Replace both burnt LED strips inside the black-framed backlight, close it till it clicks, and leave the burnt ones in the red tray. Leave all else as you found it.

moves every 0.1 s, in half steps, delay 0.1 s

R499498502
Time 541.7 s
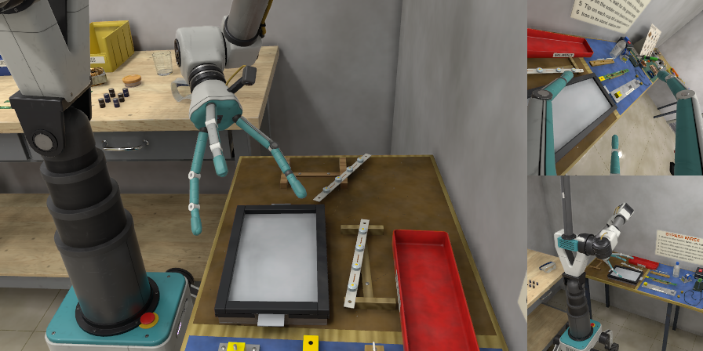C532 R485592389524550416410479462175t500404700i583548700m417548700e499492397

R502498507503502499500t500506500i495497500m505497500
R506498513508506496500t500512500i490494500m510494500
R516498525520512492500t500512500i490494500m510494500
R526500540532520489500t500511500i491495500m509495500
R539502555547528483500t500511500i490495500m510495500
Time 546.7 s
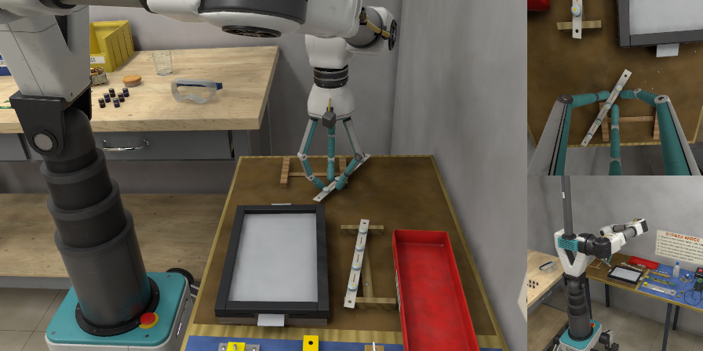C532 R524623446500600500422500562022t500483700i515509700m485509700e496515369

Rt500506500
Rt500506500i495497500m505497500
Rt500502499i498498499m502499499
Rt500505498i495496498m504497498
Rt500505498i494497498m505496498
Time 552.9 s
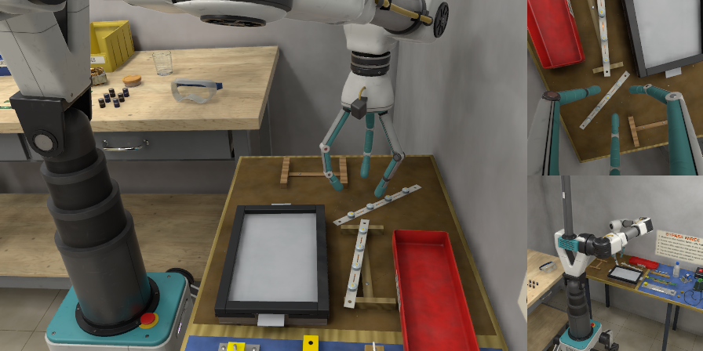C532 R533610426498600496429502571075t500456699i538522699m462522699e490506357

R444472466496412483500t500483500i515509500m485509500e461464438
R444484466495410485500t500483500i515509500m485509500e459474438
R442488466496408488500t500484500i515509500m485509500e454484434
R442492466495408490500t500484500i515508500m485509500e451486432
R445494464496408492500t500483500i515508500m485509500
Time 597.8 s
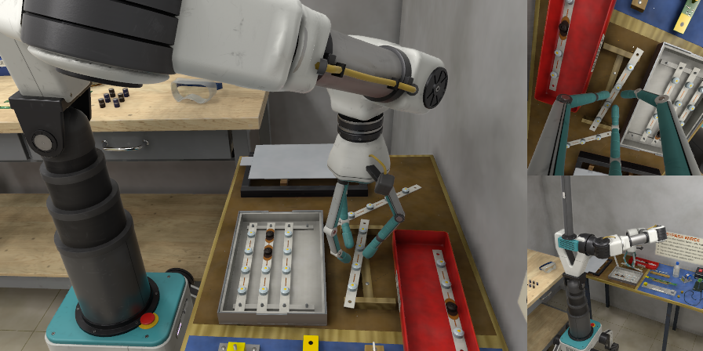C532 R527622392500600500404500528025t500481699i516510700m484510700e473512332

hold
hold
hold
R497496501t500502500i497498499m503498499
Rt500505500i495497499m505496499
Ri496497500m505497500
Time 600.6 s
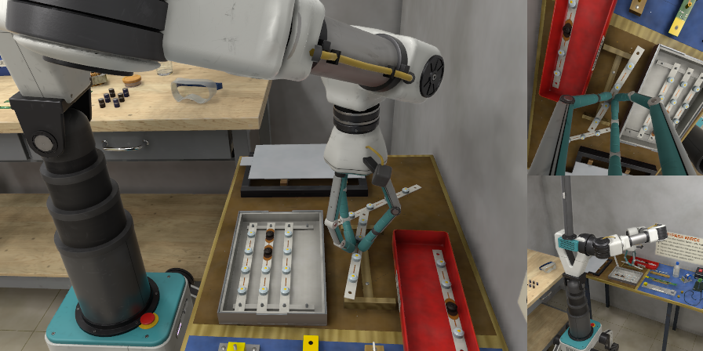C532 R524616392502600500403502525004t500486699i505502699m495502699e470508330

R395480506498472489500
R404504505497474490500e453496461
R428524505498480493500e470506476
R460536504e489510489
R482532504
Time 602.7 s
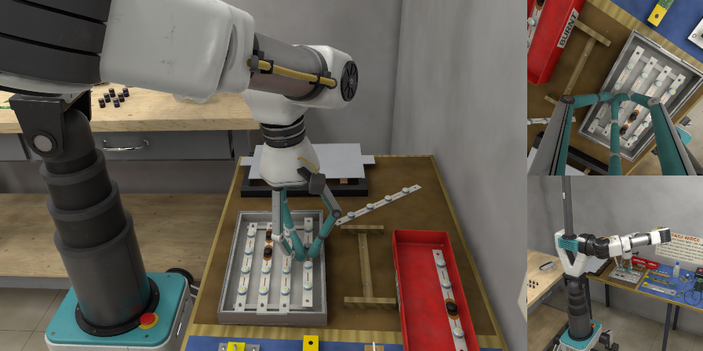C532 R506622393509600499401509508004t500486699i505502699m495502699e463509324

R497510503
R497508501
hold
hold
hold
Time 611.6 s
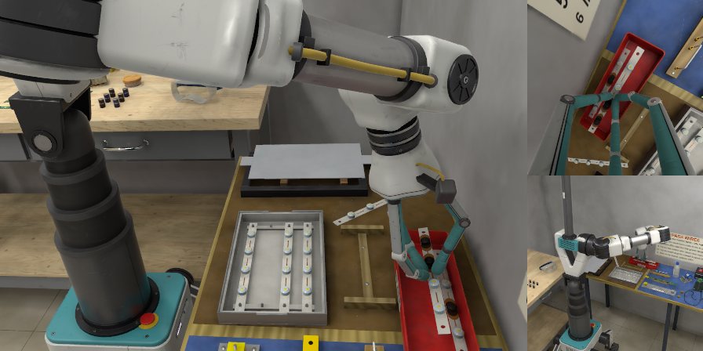C532 R548617372526597496405526515004t500487699i505503700m495503700e466509326

R506544502
R504530501
R501524503
hold
R499506502
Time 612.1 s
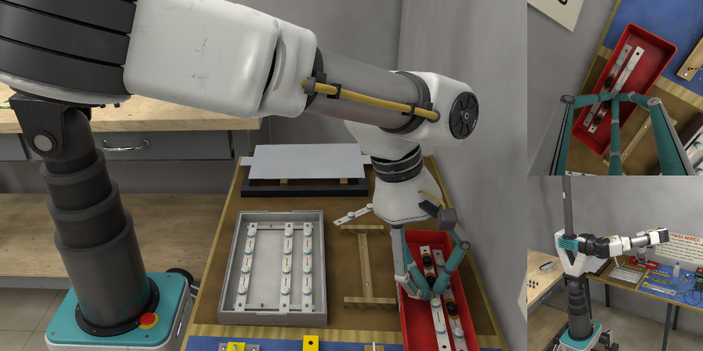C532 R550624372526596496405526515004t500487699i505503700m495503700e468512327

hold
hold
hold
Rt500502499i497498498m503497498
Rt500500499i501501499m498500499
Rt500498501i507504500m493504500
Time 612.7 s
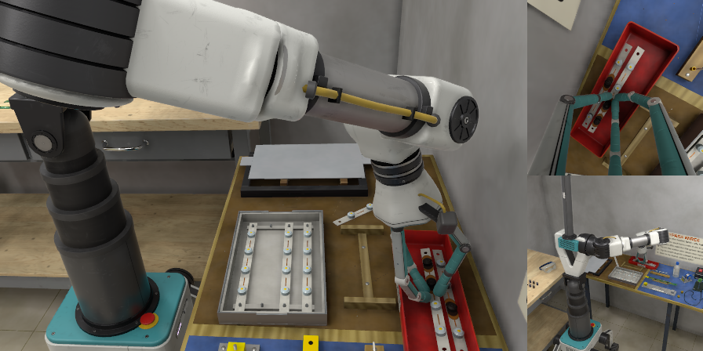C532 R550625372526596496405526515004t500486699i506503699m495503699e468513327

Rt500497500i508505500m491505500
Rt500498501
Rt500499500i503502500
hold
hold
R495486502
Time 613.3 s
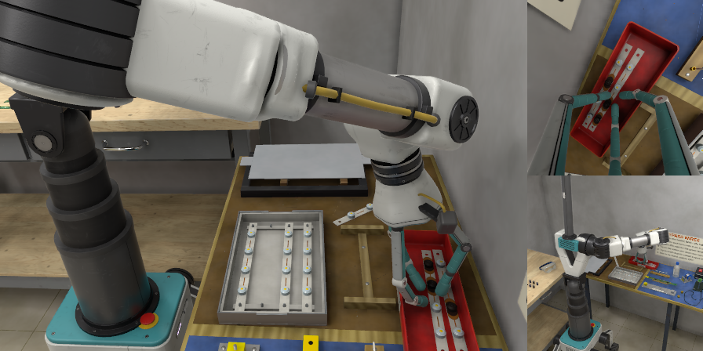C532 R550625372526596496405526515019t500484699i514508699m486508699e468513327

R495472502
R490442503
R488420510499504502500t500498500i503501500m498501500e488466491
R486416542502516505500e504458506
R488432577505530508500t500498500i502501500m498501500
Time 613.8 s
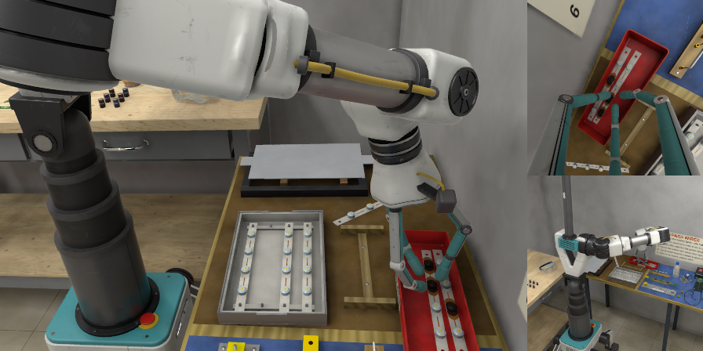C532 R548614374525597496405526517022t500482699i516509699m485509699e466507326

R490460612508544512500
R494482630508552514500
R493498638509556516500
R494504641509558516500e578508593
R492506640510558514500
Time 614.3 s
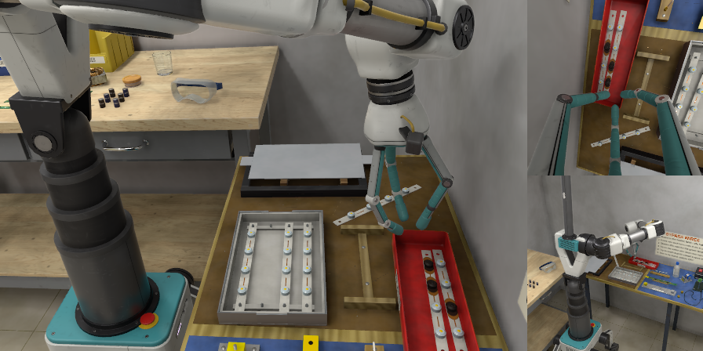C532 R546610399514599495415515551024t500481699i516509699m484509699e480505341

R492504640510558514500
R492506640510558514500
R494510635510556514500
R496528614509548510500
R494548585508536507500
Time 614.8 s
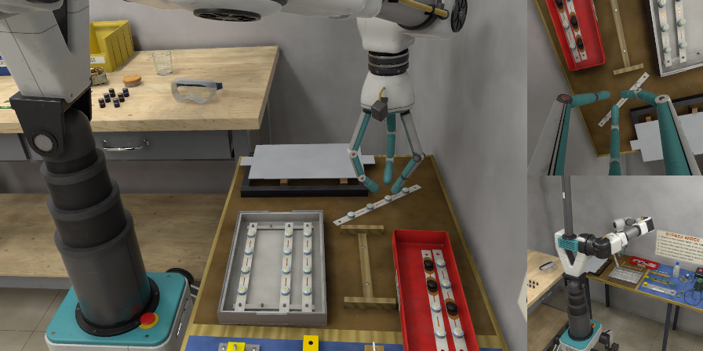C532 R544612427502600498442503581024t500481699i516509699m484509699e493510361

R496552550505520504500
R498544523
hold
R497510501
hold
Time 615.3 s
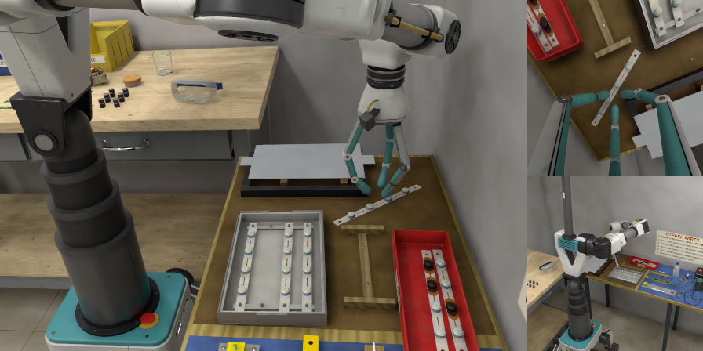C532 R544620433500600500449500586024t500481699i516509699m484509699e495515366

hold
hold
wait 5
R499506502
R499514502
R499522502
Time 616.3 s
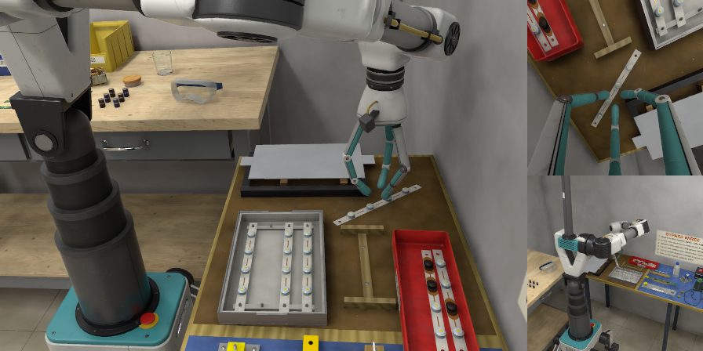C532 R544622433500600500449500586024t500481699i516509699m484509699e495516366

R499524502
R499522504
R499518504
hold
hold
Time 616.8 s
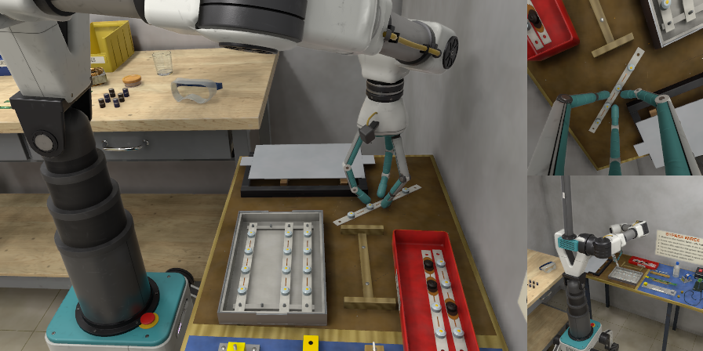C532 R544626434500600500449500586024t500481699i516509699m484509699e495519367

hold
R497502501e501498503
R497504501t500503500i498499500m502499500
Rt500505500i496498500m504498500
hold
Rt500506500i496498500m504498500
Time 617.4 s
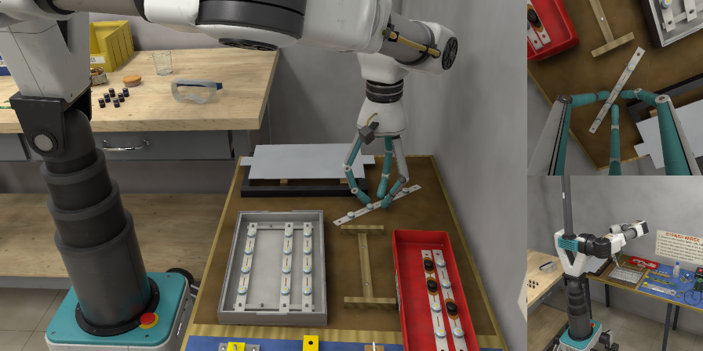C532 R544626433500600500449500586020t500483700i515508699m486508699e495518368

R497504503i496498500m504498500
Rt500506499i496498500
Rt500507499i496498500m504498500
Ri496498500m504498500
Rt500505500i496498500m504498500
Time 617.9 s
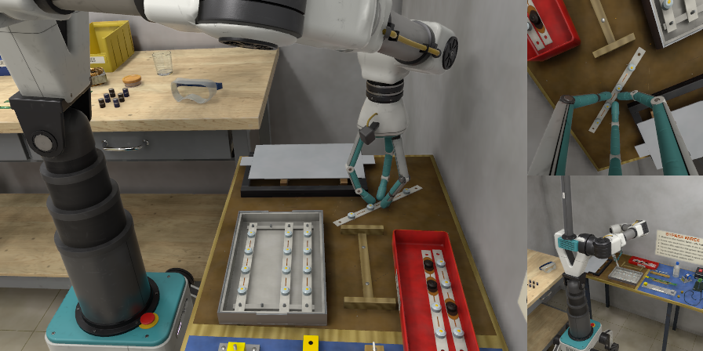C532 R544626433500600500449501586009t500488699i509505699m491505699e496518368

Rt500499500i496498500m499500500
Rt500500499i495498500
Ri495497500
hold
Rt500502500i496499499m503499499
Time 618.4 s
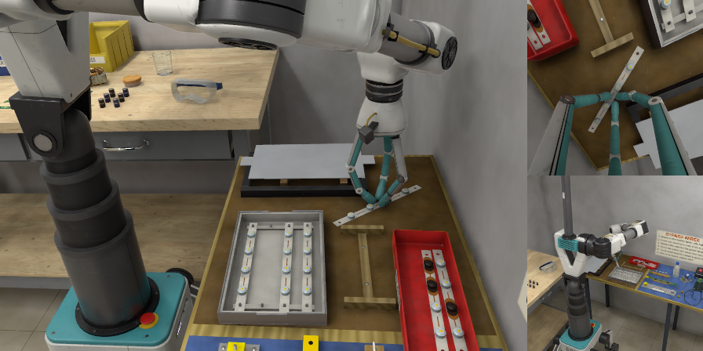C532 R544626434500600500449500586008t500486699i507503700m491505699e495518368

Rt500504499i495498498m505498498
hold
hold
R499494502
R499484502
R499470502
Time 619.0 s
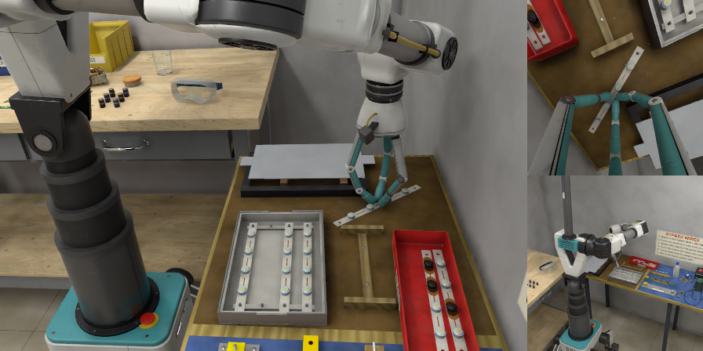C532 R544626433500600500449500586005t500487699i506504699m495504698e495518368

R496454499500498500500
R479446488500490500500
R457446471500480500500
R429458450500466500500
R409474434500456500500
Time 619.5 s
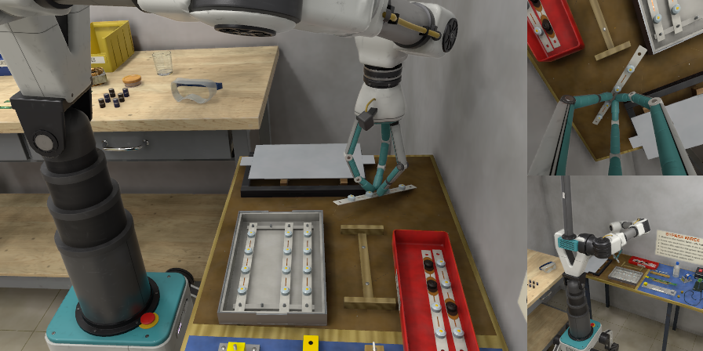C532 R540617431500600500443500582004t500487699i505504699m494503698e492511360

R395486427499450502500
R390492423499446502500
R389490424499444502500
R390490423499444502500e429482409
R389492424497444501500
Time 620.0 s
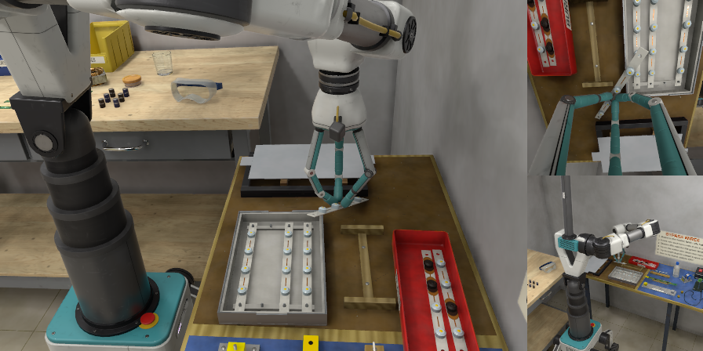C532 R519614415501600500417500556004t500487699i505504699m494503698e480507340

R391492425497446501500
R391492425499446502500
R397494427499448502500
R412508439499456502500
R431526455499468502500
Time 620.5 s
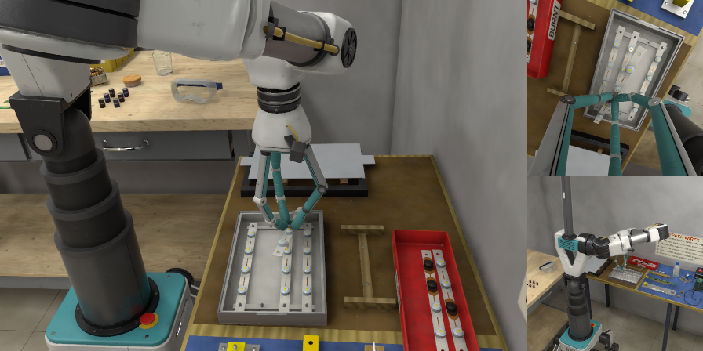C532 R497613399501600500402501520004t500488699i505504699m494503698e462506323

R460536475499482502500e472514479
R480534490
R494522500
hold
hold
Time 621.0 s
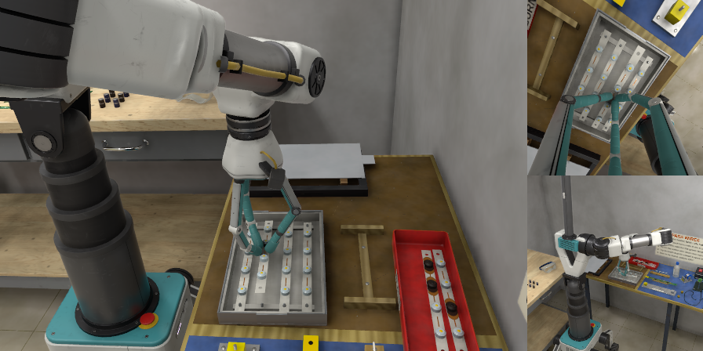C532 R490620394500600500400500509004t500488699i505504699m494503698e459508321

hold
hold
R500498500503500499500
R500500500505500498500
R499500497510502497500
R499500497511502498500
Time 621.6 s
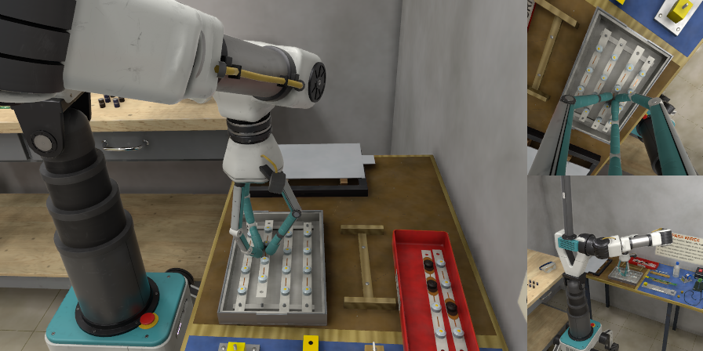C532 R490620394501600502400500510004t500488699i505504699m494503698e457509320

R500500496513502499500
R500502496513502499500
R499502497511502500500
R499502497511502500500
hold
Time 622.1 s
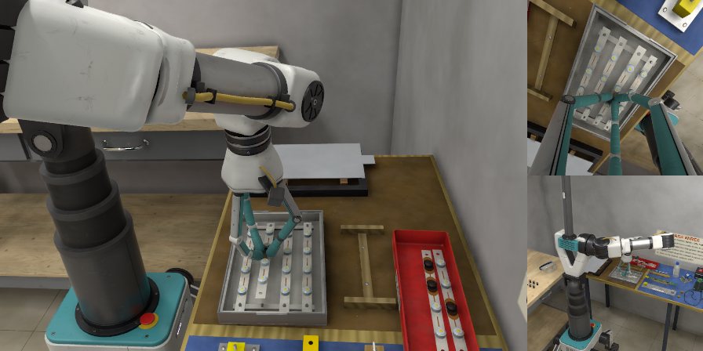C532 R491621394501599511401500511004t500488699i505504699m494503698e451511316

hold
hold
hold
R497502501
R497504501
R497508501
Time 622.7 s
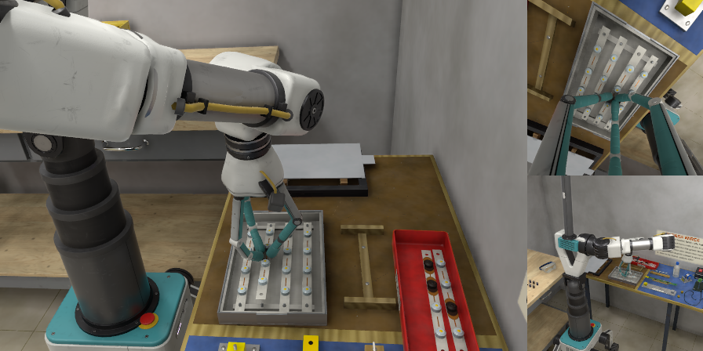C532 R491621394501599513401500511004t500488699i505504699m494503698e449511315

R499508502
R499510504
R499508504
hold
hold
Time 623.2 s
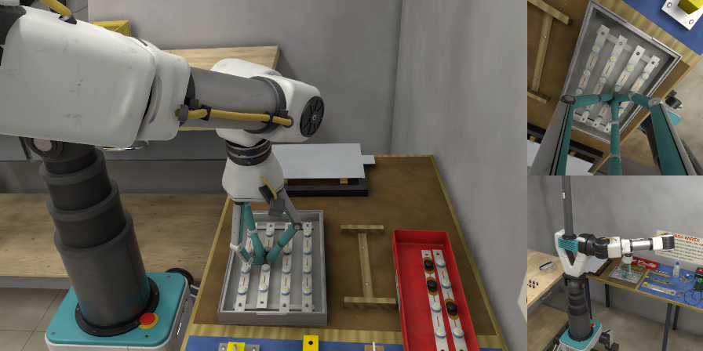C532 R491623394501599513401500511004t500488699i505504699m494503698e450512315

hold
Rm501499500
Rt500501499i500499499m499501500
Rt500498500i506502500m495503501
Rt500496500i509504500m492505501
Rt500496501
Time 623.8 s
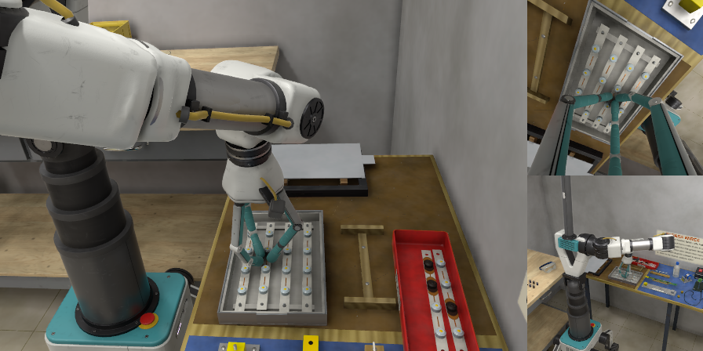C532 R491624394501599513401500511009t500487699i508505699m491505699e450512315

hold
hold
hold
R499486502
R499470502t500497500i503501500m497502500
R500438504t500492500i508504500m492504500
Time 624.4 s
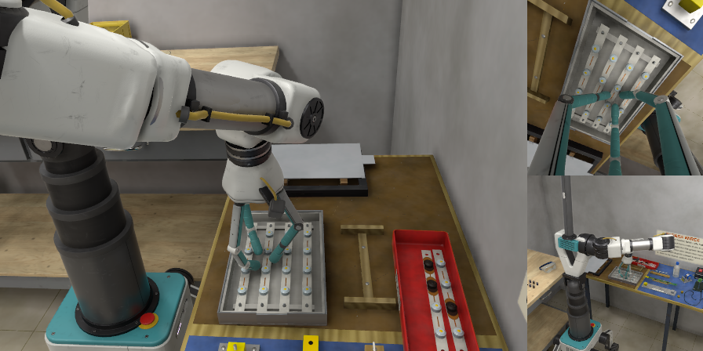C532 R491623394501599513401500511020t500483700i514508699m486508699e449512315

R505416515t500487500i512507500m488507500e489468496
R522422549497500501500t500484500i515509500m486508500e535464520
R541446586496500500500t500483500i515509500m485509500e589466554
R555476617493500502500t500483500i515509500m485509500e628478586
R562496630493500502500t500483500i515509500m485509500e637488607
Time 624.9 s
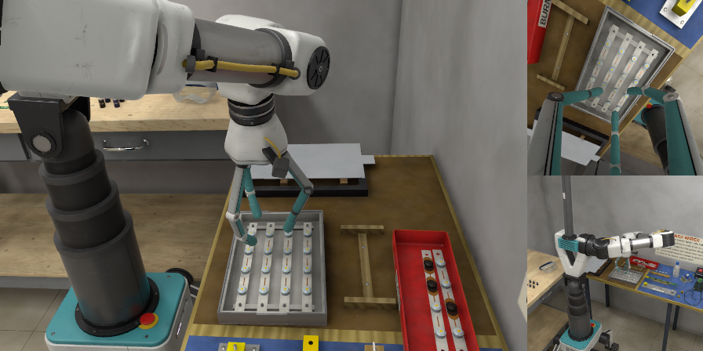C532 R495610402501599512401500511064t500461700i533519699m467519699e460505322

R563504635494500500500t500483500i515509500m485509500e629498617
R563510635494498500500t500483500i515509500m485509500e617504621
R563508635494498498500t500483500i515509500m485509500e604508628
R563510635494500500500t500483500i515509500m485509500e592514631
R563508635494500498500t500483500i515508500m485509500e580516635
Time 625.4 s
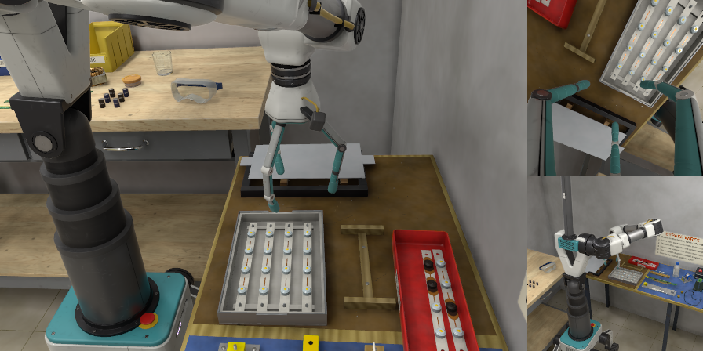C532 R509611429500600506401499510121t500433700i557534700m443533700e486505349

R563510635494500498500t500484500i515508500m485508500e569520635
R564510633494498498500t500484500i515508500m485508500e558522635
R562508632t500484499i515509499m485508499e548524635
R556510624496500500500t500489499i510506499m490506499
R551512609496500499500t500494499i505503499m495503499
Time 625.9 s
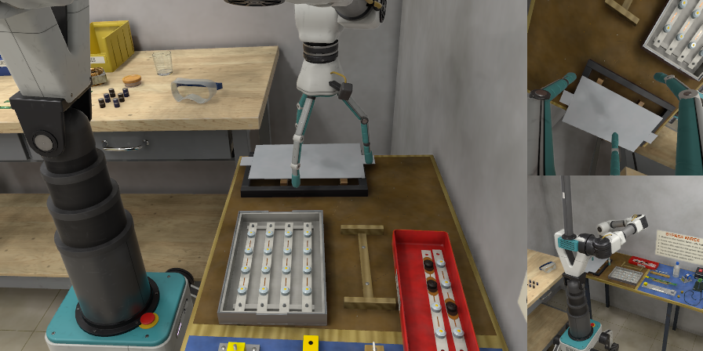C532 R522614456500600502400500510175t500405699i583548699m417548699e499509378

R535520577496500499500
R519524546
R508520520
hold
hold
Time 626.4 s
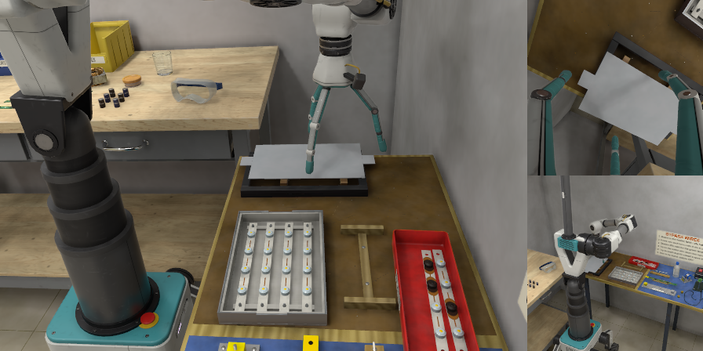C532 R528618469500600500400500510175t500401699i585549698m415549699e501514390

hold
hold
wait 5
R497506501
R496514500
R493522502
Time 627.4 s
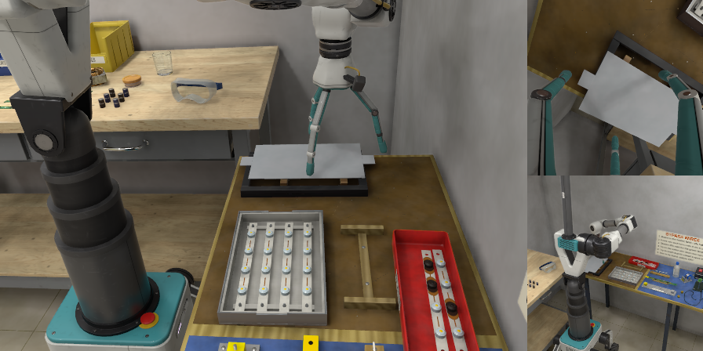C532 R528619469500600500400500510175t500401699i585549698m415549699e501514390

R495526502
R495526502
R497524501
hold
R499506502
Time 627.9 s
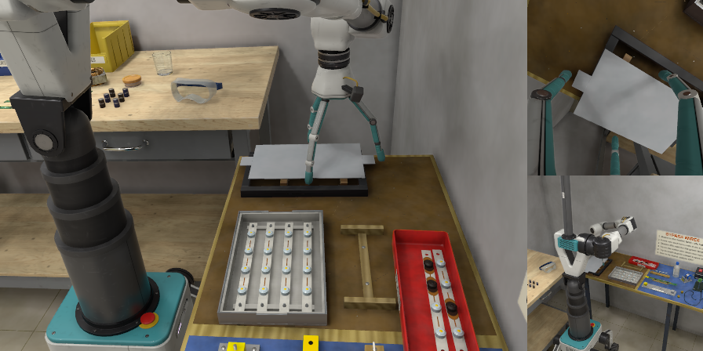C532 R528624469500600500400500510175t500401699i585549698m415549699e501517391

hold
R499500502
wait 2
Rt500508501i495497501m505497501
Rt500513501i490494501m510494501
Rm510494501
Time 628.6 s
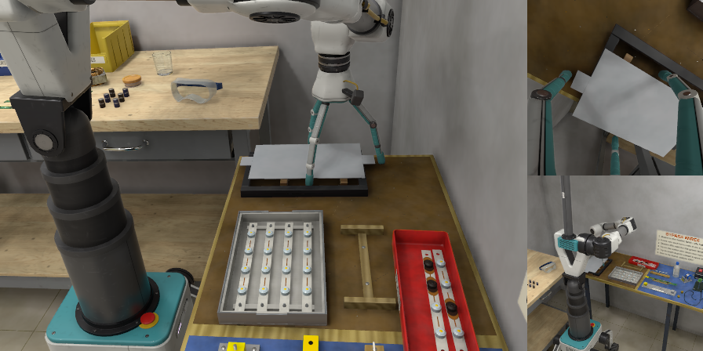C532 R528625469500600500400500510175t500407700i582547699m418547699e501518391

Rt500501500i498499500m502499500
Rt500503502i493496503m506497503
Rt500506502i490494504m509496503
Rt500507502i490494503m510495503
Rt500506501i491496502
Ri490496502
hold
Rm510495502
